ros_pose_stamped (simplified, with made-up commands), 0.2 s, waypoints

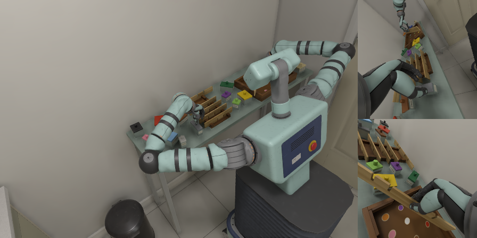R 495 -359 123, -7 14 -99, 89 45 0, 1, tips 12 30 104, 20 42 105, 5 44 104. L 423 149 142, 0 1 -100, -36 93 0, 26, tips 12 -20 105, 20 -59 105, 5 -58 106. Base. Camera -304 648 978, 65 -35 -68, -57 -81 -13
right_pose: {position: {x: 0.4954, y: -0.3593, z: 0.1226}, orientation: {x: -0.523, y: -0.848, z: -0.041, w: 0.069}}
right_gripper: {position: 0.0007}
right_thumb: {thumb_x: 0.0118, thumb_y: 0.0299, thumb_z: 0.1042}
right_index: {index_x: 0.0199, index_y: 0.0420, index_z: 0.1054}
right_middle: {middle_x: 0.0047, middle_y: 0.0444, middle_z: 0.1042}
left_pose: {position: {x: 0.4227, y: 0.1485, z: 0.1423}, orientation: {x: -0.184, y: 0.983, z: 0.003, w: 0.001}}
left_gripper: {position: 0.0257}
left_thumb: {thumb_x: 0.0123, thumb_y: -0.0201, thumb_z: 0.1046}
left_index: {index_x: 0.0201, index_y: -0.0585, index_z: 0.1053}
left_middle: {middle_x: 0.0049, middle_y: -0.0582, middle_z: 0.1057}
base: {forward: 0.0000, left: 0.0000, turn_left: 0.000}

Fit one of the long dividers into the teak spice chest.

right_pose: {position: {x: 0.4932, y: -0.3998, z: 0.1209}, orientation: {x: -0.588, y: -0.805, z: -0.046, w: 0.066}}
right_gripper: {position: 0.0003}
right_thumb: {thumb_x: 0.0137, thumb_y: 0.0408, thumb_z: 0.1007}
right_index: {index_x: 0.0188, index_y: 0.0392, index_z: 0.1038}
right_middle: {middle_x: 0.0052, middle_y: 0.0400, middle_z: 0.1033}
left_pose: {position: {x: 0.4227, y: 0.1489, z: 0.1423}, orientation: {x: -0.184, y: 0.983, z: 0.003, w: 0.001}}
left_gripper: {position: 0.0255}
left_thumb: {thumb_x: 0.0125, thumb_y: -0.0205, thumb_z: 0.1046}
left_index: {index_x: 0.0200, index_y: -0.0592, index_z: 0.1053}
left_middle: {middle_x: 0.0049, middle_y: -0.0573, middle_z: 0.1056}
base: {forward: 0.0002, left: 0.0008, turn_left: -0.001}
